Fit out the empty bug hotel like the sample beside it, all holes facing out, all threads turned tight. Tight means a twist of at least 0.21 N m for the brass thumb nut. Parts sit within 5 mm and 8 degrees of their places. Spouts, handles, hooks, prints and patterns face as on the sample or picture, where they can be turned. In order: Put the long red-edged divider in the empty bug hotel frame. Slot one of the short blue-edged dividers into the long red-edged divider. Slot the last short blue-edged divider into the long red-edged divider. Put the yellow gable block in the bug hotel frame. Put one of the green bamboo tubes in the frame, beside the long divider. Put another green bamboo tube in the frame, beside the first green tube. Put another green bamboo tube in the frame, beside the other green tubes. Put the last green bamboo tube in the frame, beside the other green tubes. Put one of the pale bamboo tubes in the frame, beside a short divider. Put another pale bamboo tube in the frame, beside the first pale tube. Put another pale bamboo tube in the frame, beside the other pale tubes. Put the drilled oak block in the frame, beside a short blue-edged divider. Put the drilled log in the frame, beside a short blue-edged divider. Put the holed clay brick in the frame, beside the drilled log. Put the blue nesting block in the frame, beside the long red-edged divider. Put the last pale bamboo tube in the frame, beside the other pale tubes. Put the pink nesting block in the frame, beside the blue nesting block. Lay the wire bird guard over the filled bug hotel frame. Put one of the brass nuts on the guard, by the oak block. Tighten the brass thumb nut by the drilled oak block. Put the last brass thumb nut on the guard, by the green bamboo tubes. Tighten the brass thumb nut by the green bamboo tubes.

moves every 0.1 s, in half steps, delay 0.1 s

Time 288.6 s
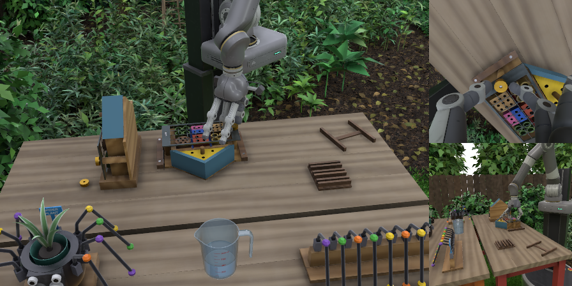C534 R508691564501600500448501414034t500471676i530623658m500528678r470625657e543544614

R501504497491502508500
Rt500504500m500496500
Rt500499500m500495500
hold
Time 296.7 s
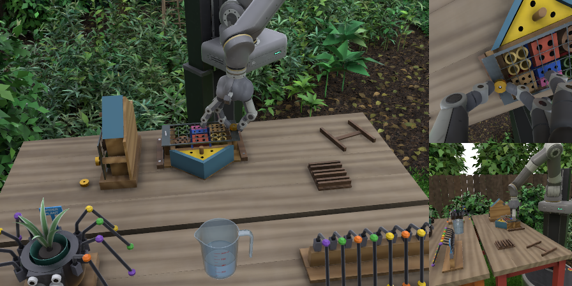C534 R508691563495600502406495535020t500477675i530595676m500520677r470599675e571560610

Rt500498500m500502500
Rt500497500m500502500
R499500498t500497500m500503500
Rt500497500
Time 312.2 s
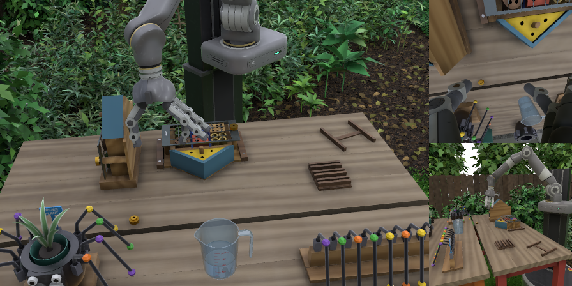C534 R454671508506598479599492490100t500432676i530625657m500555678r470624657e494553596

R471552457493514500500t500509499m500488495
R470560455491516501500t500509500m500488490
R469562456491516501500t500510500m500487483
R469562456491516501500t500510500m500489487
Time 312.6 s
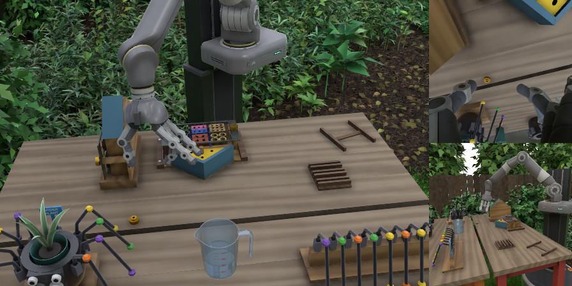C534 R448684498504596474597491479072t500442676i530625657m500538667r470624657e489563586

R468562454492516503500t500510499m500496493
R470562455492516503500t500512491m500497498
R474560457492514503500t500512487m500497499
R474556460492514503500t500512484
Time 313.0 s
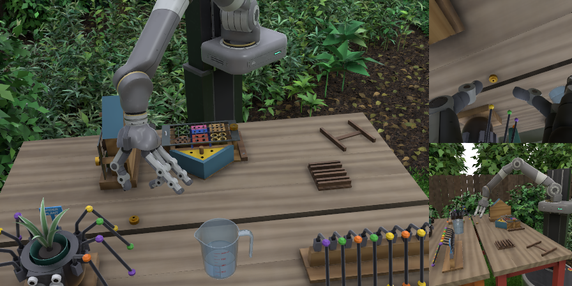C534 R441697488499595469594490468051t500457669i530625657m500531660r470624657e485574578

R477546465492512503500t500511489m500498500
R482538473492510503500t500503501i500499500m500496499
R487528480494508502500t500495505i500500499m500499500
R490520485t500499499i500501499
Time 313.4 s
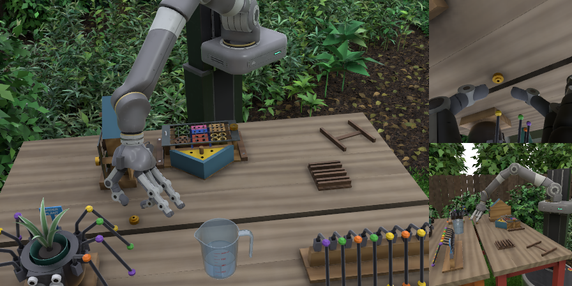C534 R437706482496594466591490461041t500464662i530623658m500528659r470624657e483583573

R496512493498502501500t500502496
R499502498t500504496
Rt500503499
Rt500503499
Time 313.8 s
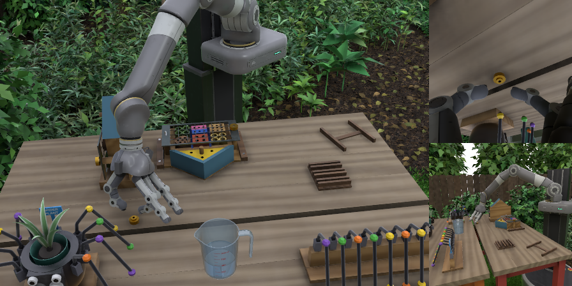C534 R436707481495594465591490460040t500466658i530625656m500529660r470624657e483584572

R500502500t500502500
R502510499501502502500
R502520496501506504500
R503524493502508506500
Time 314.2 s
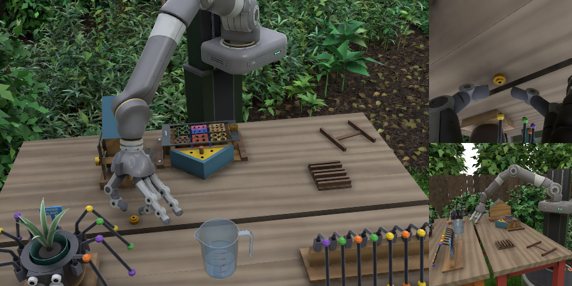C534 R436710480493594465590491458038t500468658i530625656m500529660r470624657e484586571

R501520494503506505500
R501514497502504503500
R499510498499504503500
R501504497
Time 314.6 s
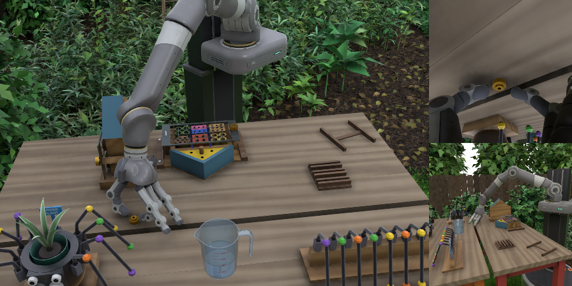C534 R436713479489594467589494454038t500468658i530625657m500529660r470624657e487589568

hold
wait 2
R500502500
R500506500
R500506500
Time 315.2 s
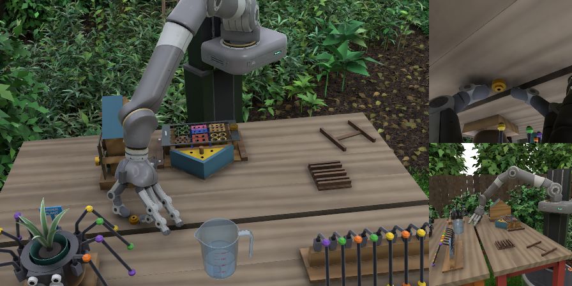C534 R436714479489594467589494454038t500468658i530625657m500529660r470624657e487589568

R501506502
hold
hold
hold
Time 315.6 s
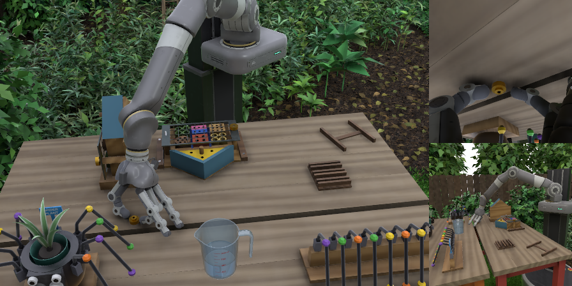C534 R436715479489594467589494454038t500468658i530625657m500529660r470624657e487590568

R500500500
R498502501
hold
R498502501
R500504500
hold
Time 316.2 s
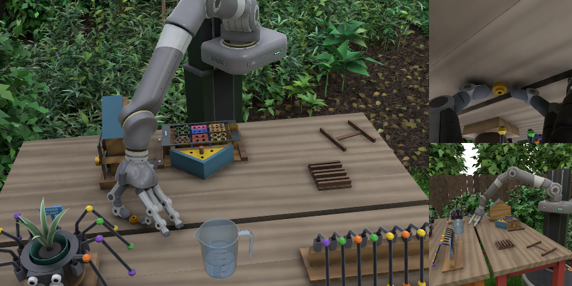C534 R436716480489594467589494454038t500468658i530625657m500529660r470624657e486590568

hold
hold
Rt500505500m500495500
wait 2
Rt500503500m500495500
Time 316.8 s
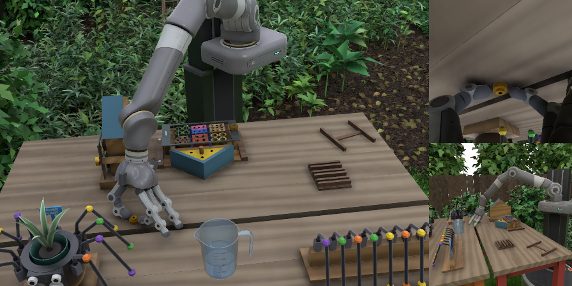C534 R436716480488594467589495454030t500472658i530625657m500525660r470624657e486590568

R500502500t500503500
Rm500495500
Rt500503500m500495500
Rt500500501m500500501
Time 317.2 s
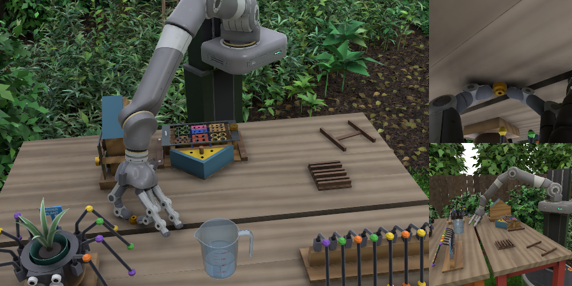C534 R436716480488594467589495454023t500474658i530625657m500520660r470624657e486590568

Rt500501500i500498502m500498499
Rt500502498i500493506m500495497r500496504
Ri500493506r500493506
Rt500504499i500492506m500494498r500491507
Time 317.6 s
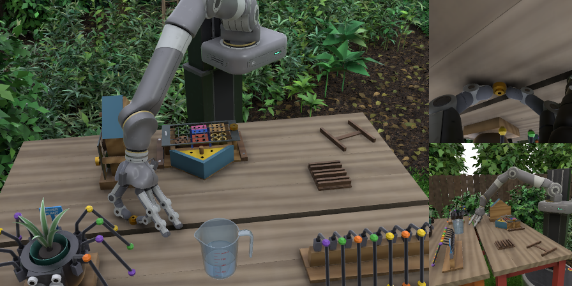C534 R436716480489594467589495454021t500475657i530621660m500519659r470622659e486590568

Ri500492506r500490507
Rt500503500i500492506m500496499r500494504
Ri500492505m500495498r500499501
Ri500492505m500496498r500504497
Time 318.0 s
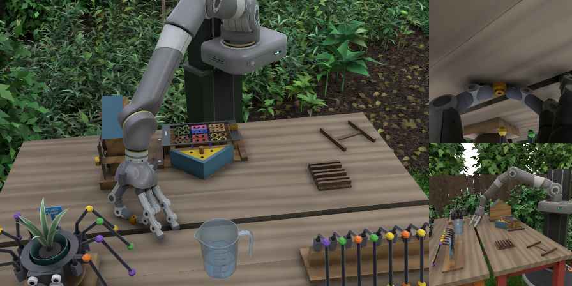C534 R436716480489594467589494454021t500475657i530613666m500519660r470606672e486590568

Ri500492505r500506496
Ri500492505
hold
hold
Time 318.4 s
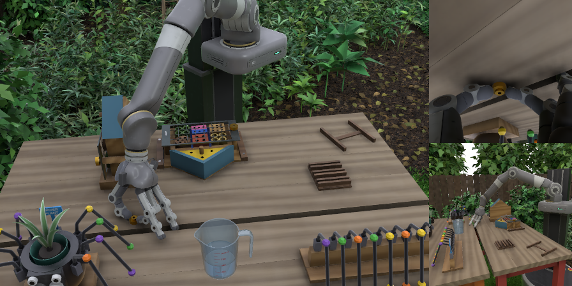C534 R436716480490594466589493454021t500475658i530611667m500519660r470610669e485590568

R497504499501502502500
R497502499
R497500499
R498498501
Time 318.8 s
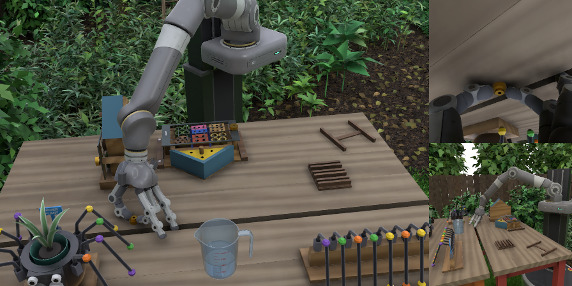C534 R436715479490594467589493454020t500475658i530610668m500519660r470611668e485590568

R498494501e516498495
R498490501t500503499i500494503m500495499r500501499
R502486499t500504499i500494503m500494498r500500499
R498486501i500494504m500494498r500499501
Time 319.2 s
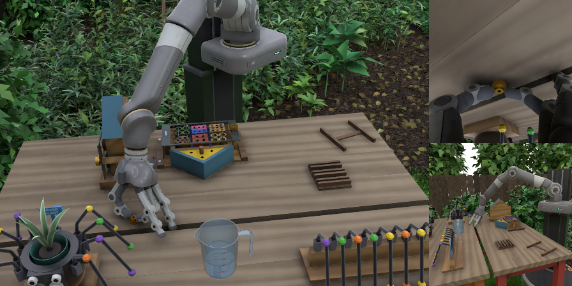C534 R436714480489594467588494454019t500476658i530603672m500517660r470609669e487589568

Rt500504498i500494503r500499500
R499496498t500503499i500497502m500496499r500502498
Ri500502499m500497499r500505496
Rt500502499i500507496r500509494
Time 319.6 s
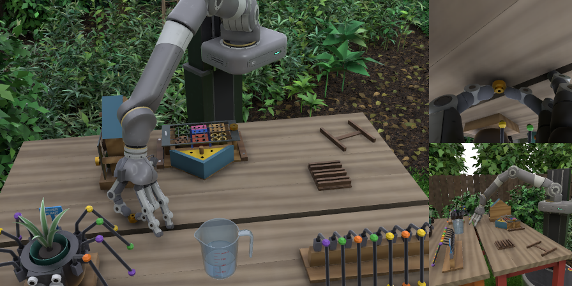C534 R436713479489594467588494454018t500476658i530600674m500517660r470605672e488588568

Ri500508496r500511493
Ri500507496
R503498501
R508494502502500496500i500502498r500504497
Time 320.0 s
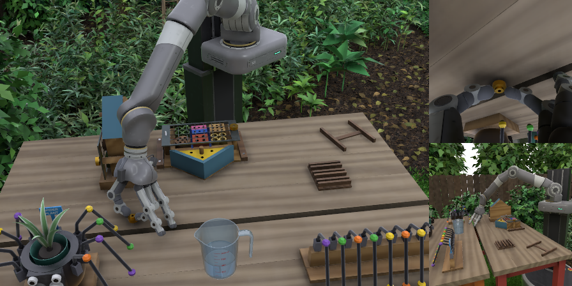C534 R436713480489594467588494454018t500476658i530608669m500517660r470613667e488588568

R515488505506502494500
R522488507506504491500
R527490509508504490500
R530492509510504489500
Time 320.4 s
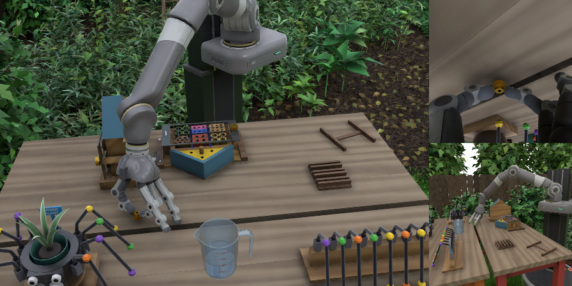C534 R440710481494596472587491451018t500476658i530609668m500517660r470616664e489587568

R534492509510504486500
R539492512512504482500
R542494513514506481500
R547494513514506481500
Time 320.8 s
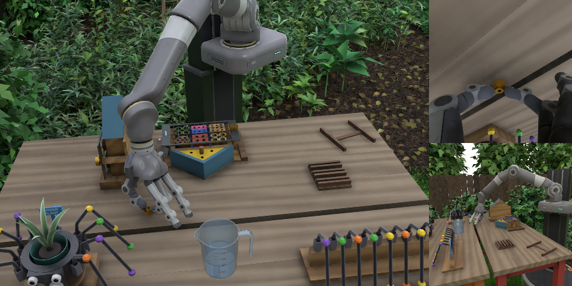C534 R449709484505598480583485447018t500476658i530609668m500517660r470616664e490587568

R549496513516506480500
R552496514516506477500
R553496515516508477500m500496498
R553496515516508477500t500503499i500498501m500495497r500499501
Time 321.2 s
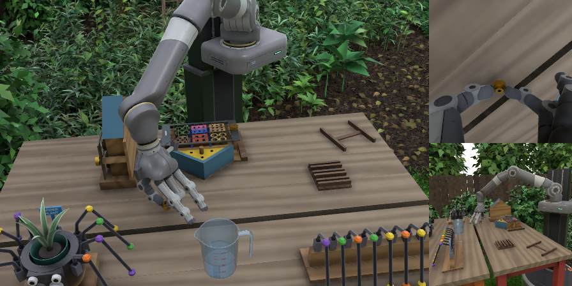C534 R461708487520598491578479440018t500476658i530609668m500517660r470616664e490589567

R556498516517506475500i500496503r500498502
R556498516517508475500i500495503m500494497r500496503
R557498518518508476500t500504498i500493504r500495503
R560498518518508476500i500492504m500494497r500496502
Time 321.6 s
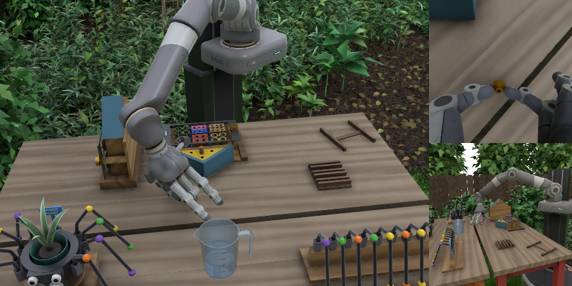C534 R474707491537593502570474433018t500476658i530604671m500517660r470611668e489593565

R559502517518508474500t500505498i500493504m500493497r500498501
R556502516518508474500i500494503
R557502518517506475500
R556502516516506477500e499528491
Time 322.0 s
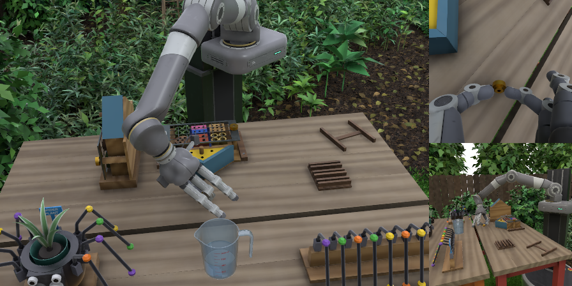C534 R488707495554583511560471426018t500476658i530596675m500517660r470604673e487599564

R554504517516508477500e501528490
R553504515516508477500
R550504515515506478500i500499501r500504497
R546504515513506480500t500504498m500494497
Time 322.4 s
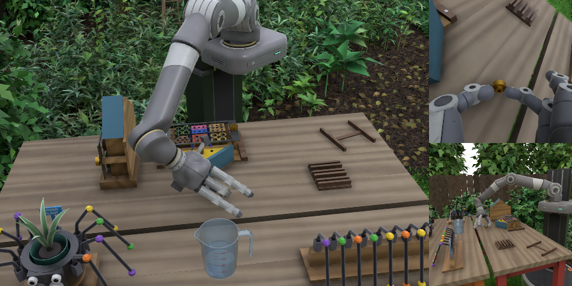C534 R500708499568572517551471419018t500476659i530596676m500517660r470603673e487604562

R542504513514506481500t500503499i500504498m500496498r500507495
R539506512512506482500i500508496r500511493
R537508512511504483500i500510494r500512492
R534508511510504486500i500509495r500510493
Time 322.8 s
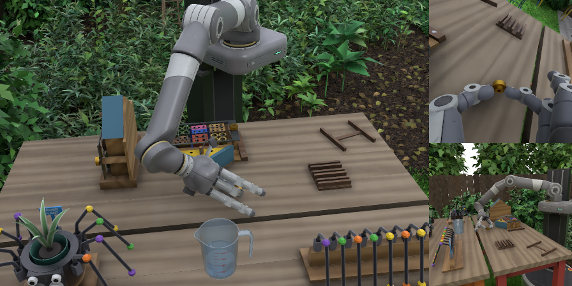C534 R509709502577560521544473414018t500476659i530602672m500517660r470609669e486609561

R529508507510504489500
R522508507506504491500i500504498r500505496
R516512506504502492500
R509508503
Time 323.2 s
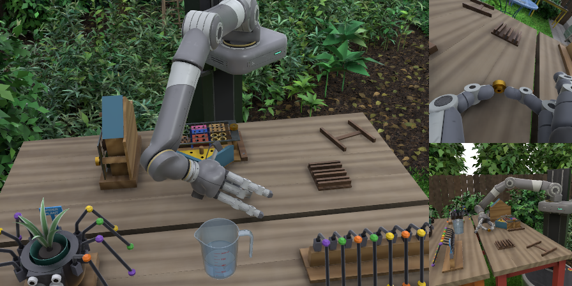C534 R514711503582553522540475412018t500476659i530609669m500517660r470612667e486613560

Ri500501499
hold
hold
R500502500505502504500
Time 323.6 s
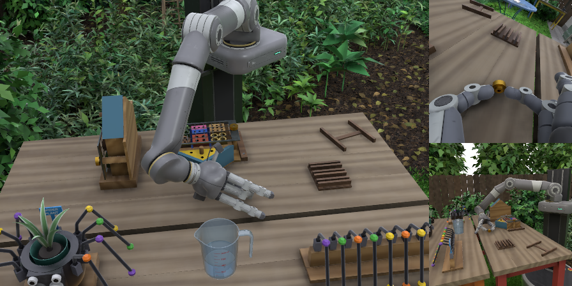C534 R515711503582553522540475412018t500476659i530609668m500517660r470612667e486613560

R500504500507502507500
R500504500507502507500
R500504500506500506500
hold
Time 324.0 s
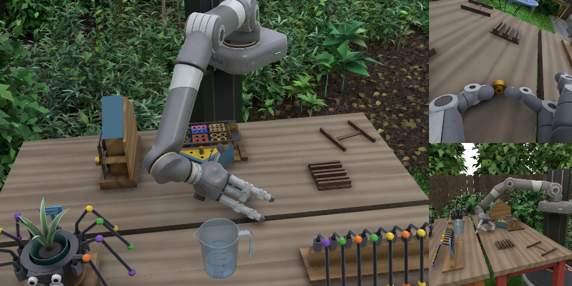C534 R515712503580556524540482410018t500476659i530610668m500517660r470612667e488613560

hold
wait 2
R500502500
R500504500
R500504500
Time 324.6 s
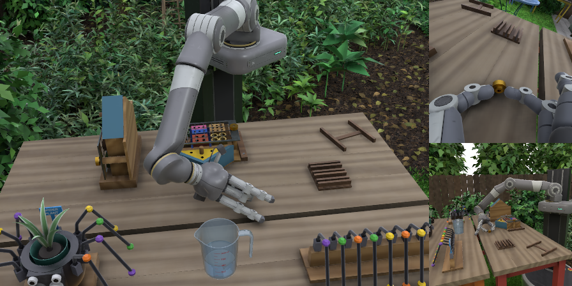C534 R515713503580556524540482410018t500476659i530610668m500517660r470612667e488614559

hold
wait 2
Rt500502499m500498499r500502498
Rt500501500m500499500r500501500
R500500500t500498500m500502500
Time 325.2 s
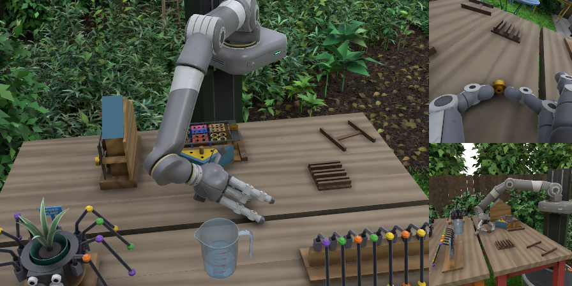C534 R515713503580556524540482410018t500476659i530610668m500517660r470611668e488614559

Rt500497500m500503500
Rt500495500m500505500r500500501
Rt500492500i500504497m500509500r500503498
R501500502i500509494m500509500r500507494
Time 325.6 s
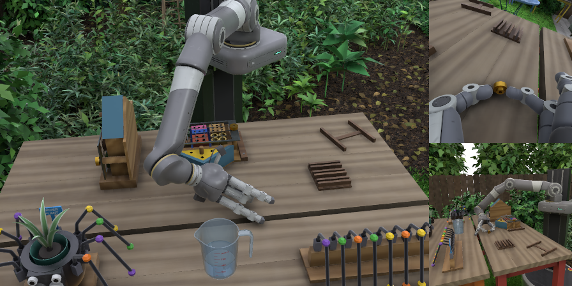C534 R515713503580556524540482410028t500471659i530610667m500523660r470613667e488614559

Rt500496499i500510493r500506495
R500500500i500509493r500505496
Rt500500499i500506495r500505496
Ri500504496r500505496
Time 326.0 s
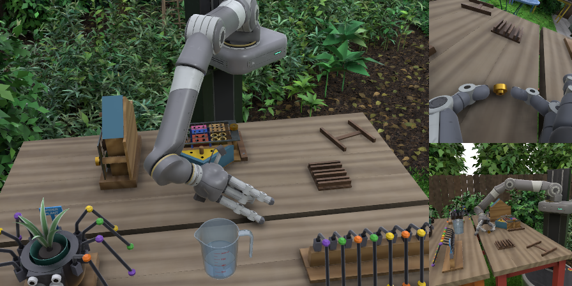C534 R515713503580556524540482410038t500468657i530622659m500529660r470615665e488614559

Ri500503498r500505496
Rt500500501r500505496
R500498500r500505496
R500496500r500505495
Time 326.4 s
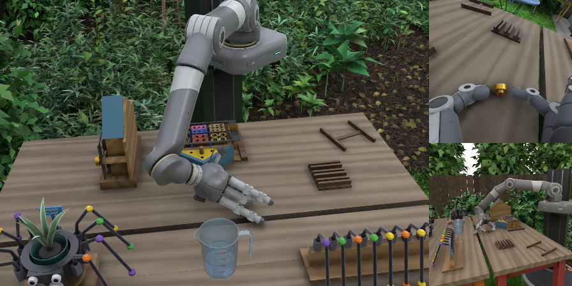C534 R515713503580556524540482410038t500468658i530625657m500529660r470621661e488614559

R500494500
Rr500504496
hold
hold
R501490502
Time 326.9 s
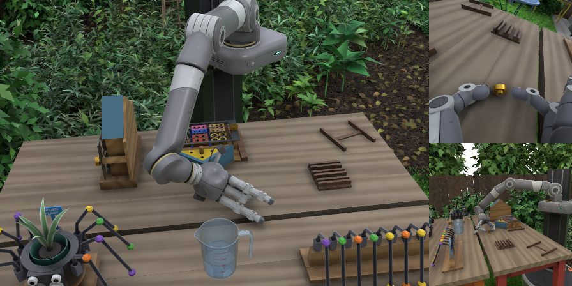C534 R515712503580556524540482410038t500468658i530625657m500529660r470621661e488614560

R501480502499500503500
R502472499495492511500
R503466498492482520500
R504464499490478525500
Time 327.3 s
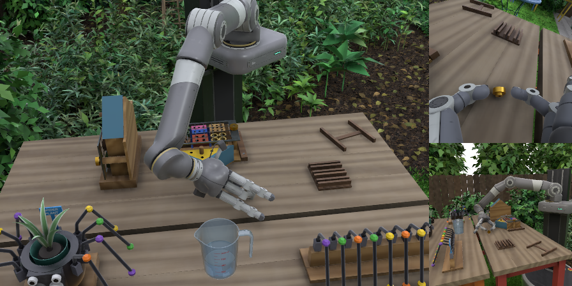C534 R515708503575561526545482412038t500468658i530625657m500529660r470621660e492606560

R506464501490478525500
R503464501490478525500r500505496
R504464499490476525500
R504464499490476525500
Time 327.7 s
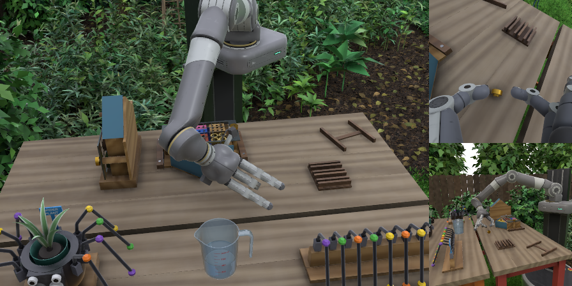C534 R515700503557576532562486423038t500468658i530625657m500529660r470623659e502594562

R504466499492480524500r500501499e553458511
R503480501495488515500
hold
hold
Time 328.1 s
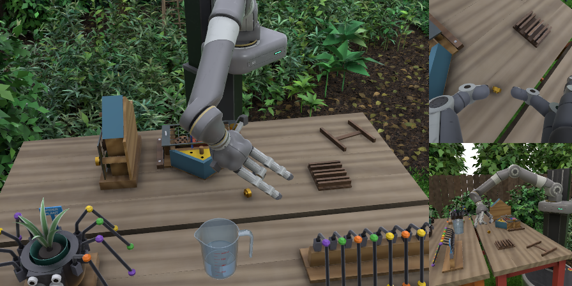C534 R516695503542584534572491431038t500468658i530625657m500529660r470625657e509588563

R497500499500500500500
Rm500501500
Rt500494507m500508506
Rt500478517m500526517
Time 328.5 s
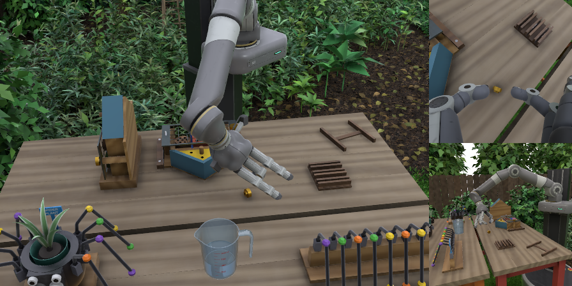C534 R515695503542584534572491432039t500468658i530625657m500530661r470625657e509588563

Rt500456519m500547518
Rt500450511m500550509
Rt500465503
Rt500480497m500515498
